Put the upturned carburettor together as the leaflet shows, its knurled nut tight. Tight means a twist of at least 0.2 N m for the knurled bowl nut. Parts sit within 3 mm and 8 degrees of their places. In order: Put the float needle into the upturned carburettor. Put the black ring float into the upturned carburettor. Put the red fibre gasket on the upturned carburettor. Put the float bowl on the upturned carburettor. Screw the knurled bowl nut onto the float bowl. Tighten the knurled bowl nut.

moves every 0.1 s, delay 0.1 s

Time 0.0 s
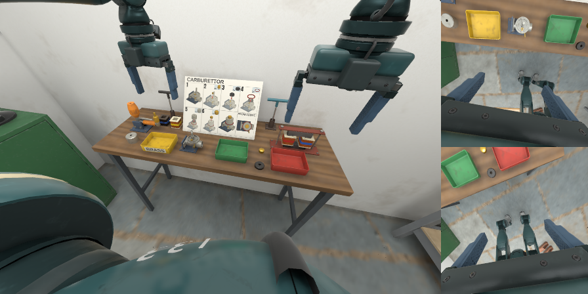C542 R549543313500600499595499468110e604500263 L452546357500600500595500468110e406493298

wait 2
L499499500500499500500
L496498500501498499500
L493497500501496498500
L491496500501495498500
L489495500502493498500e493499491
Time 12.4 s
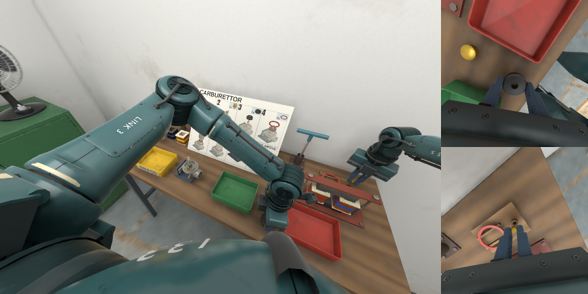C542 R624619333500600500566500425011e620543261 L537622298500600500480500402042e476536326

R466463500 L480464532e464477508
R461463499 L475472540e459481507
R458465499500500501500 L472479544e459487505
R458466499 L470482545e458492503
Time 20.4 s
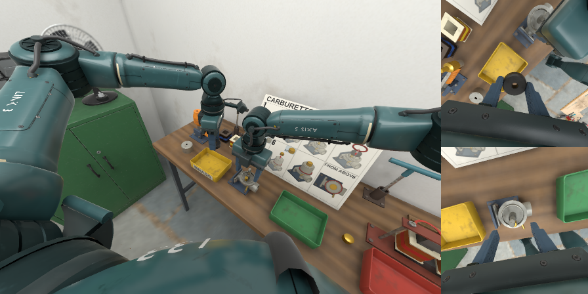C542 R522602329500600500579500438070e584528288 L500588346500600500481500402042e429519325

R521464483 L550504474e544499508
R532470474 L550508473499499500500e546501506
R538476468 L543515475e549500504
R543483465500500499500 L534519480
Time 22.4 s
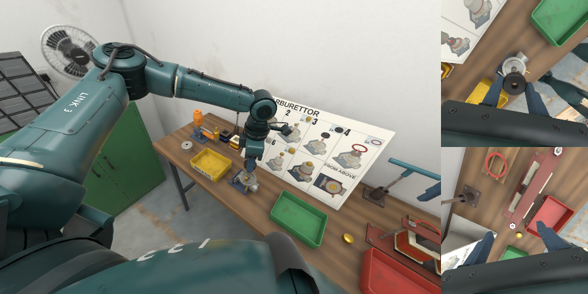C542 R630588287499600500500500400082e634533211 L525597333500600499482499402042e452523329

R559509509500513500500
R559514509500508499500
R556525508500504499500
R550534507
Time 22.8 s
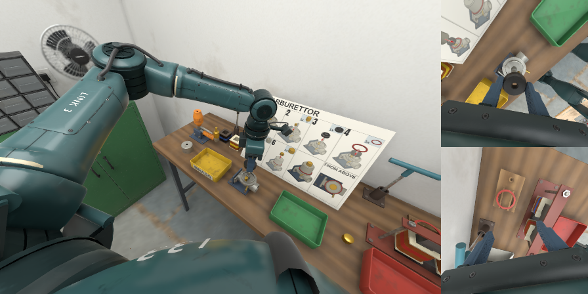C542 R658594292499600500483500401082e634532220 L525597333500600499482499402042e452523329

R536541505
R522544503
R511537501
R504527500
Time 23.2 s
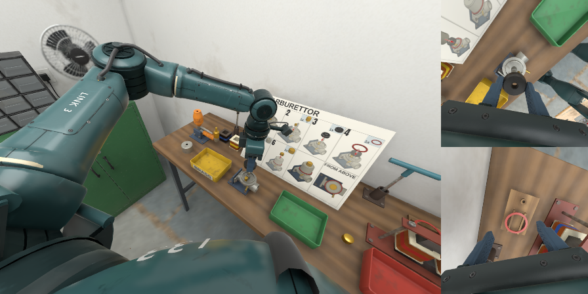C542 R669610294499600500483500401082e633536228 L525597333500600499482499402042e452523329

R501514500500500499500
hold
hold
R499511500 L501507501
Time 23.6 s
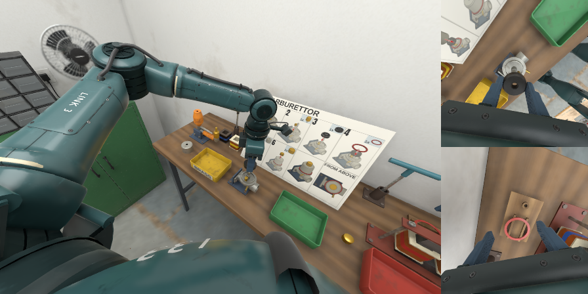C542 R669615294500600500483500401082e633539230 L525597333500600499482499402042e452523329

R497522500 L502513501
R491522501 L502513500
R486516503e500500501 L501511500
R487513502 L500512500
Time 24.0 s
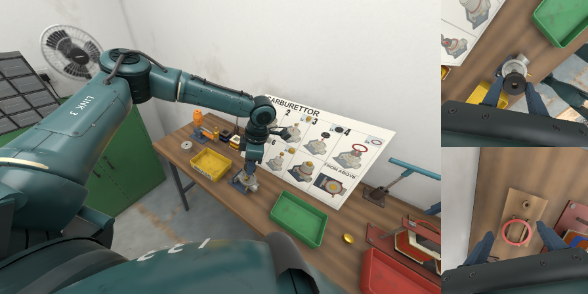C542 R666623294500600500483500401082e633541231 L525602333500600499482499402042e453525329

R492512502 L500515500
R497509500 L500514500e504503500
R499503500 L500512500e502502500
L500507500
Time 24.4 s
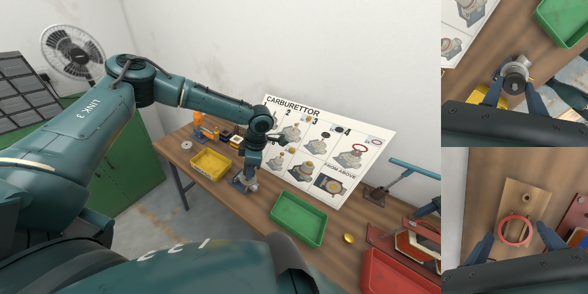C542 R663627294500600500483500401082e633542232 L526608333500600499482499402042e455527329

L499506500
hold
hold
R500500500500500500477 L500501500500500500538
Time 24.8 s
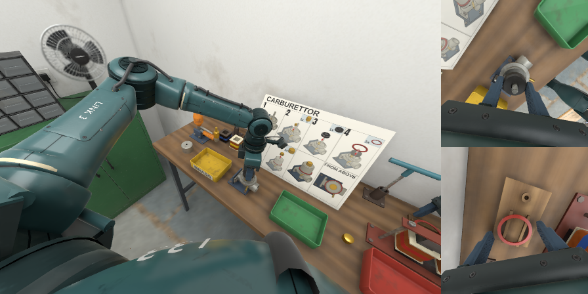C542 R663627294500600500483500401082e633542232 L525610333500600499482499402042e455529330

hold
hold
hold
hold
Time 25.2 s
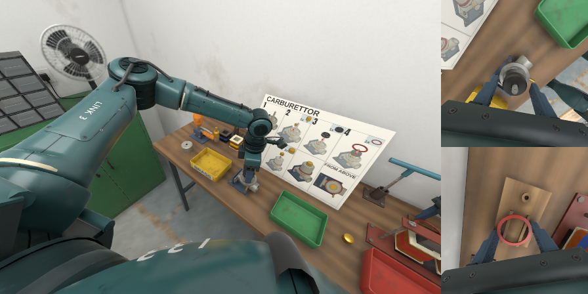C542 R663627294500600500483500401063e633542232 L525610333500600499482499402069e455529330

hold
hold
hold
R501499500 L500497500
R506492499 L500486500
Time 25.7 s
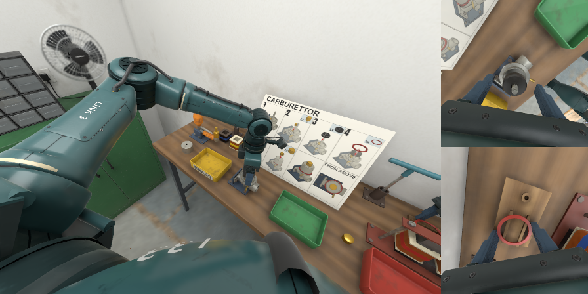C542 R663627294500600500483500401063e633542232 L525610333500600499482499402080e455528330

R511484498 L499476501
R513477497 L496473503
R512471498 L491475507
R506459499 L478483518e477489498
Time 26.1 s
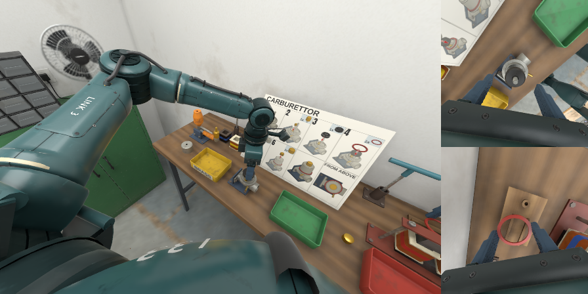C542 R668619293500600500483500401063e633539230 L524600334500600499482499402080e451524329

R498449499 L465491528
R482450498 L457497534
R466459497 L455501536
R453471495e501490474 L454504537e467506496
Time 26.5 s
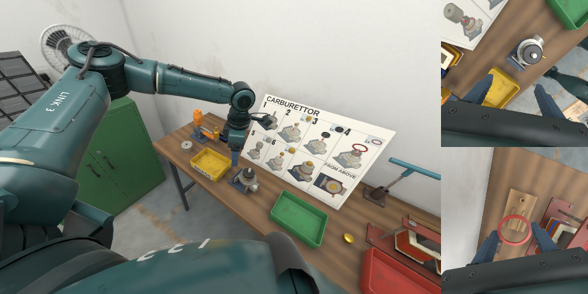C542 R666600293500600501483501401063e634534225 L511596345500600499482499402080e440523328

R445482493 L454505537501500500500e470505495
R441490492 L455505537e472506494
R440495492 L454506537e478507495
R445499494 L455507537e481509495
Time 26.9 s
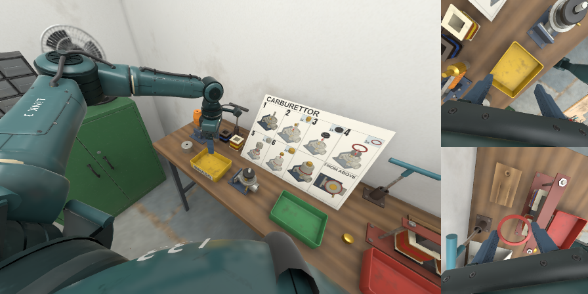C542 R643591289501600500483500401063e634532214 L490598361500600500482500402080e426526326

R448500495 L456508536e485509496
R445500497500500501500 L456509536e490507497
R440501499 L456511535
R438501503 L462514531
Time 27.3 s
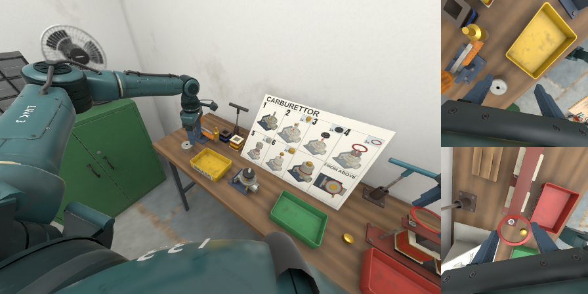C542 R619590287501600500483500401063e634532212 L470602377500600499482499402080e419530324

R438500508 L469517525
R439501512e495483541 L483518515
R439501516e490481550 L494516506
R442500522e485483555 L499510501
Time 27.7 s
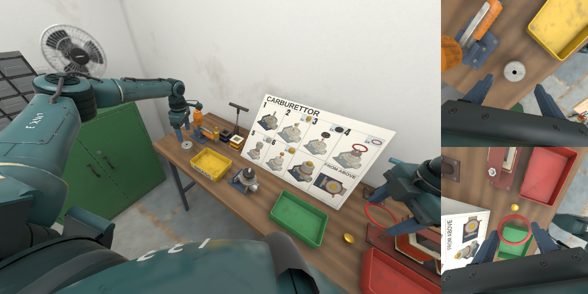C542 R592590289501600500483500401063e633526226 L456609387500600499482499402080e419535325

R444500526e479486558
R447500529e475490556
R451501530e472493551
R458501530e471495544
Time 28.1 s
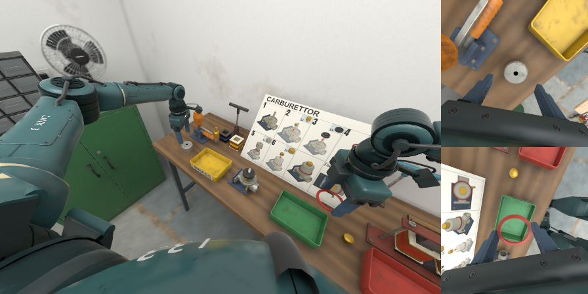C542 R565590301501600499483499401063e620519256 L456611387500600499482499402080e420536325

R462500529e471497538
R461501532501500501500e467499537
R456502537
R453503539
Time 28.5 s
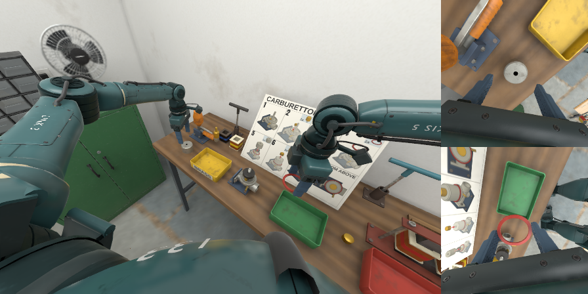C542 R547591314500600500483500401063e604519274 L456611387500600500482500402080e419536325

R454506538
R460510533
R469515526
R483517515
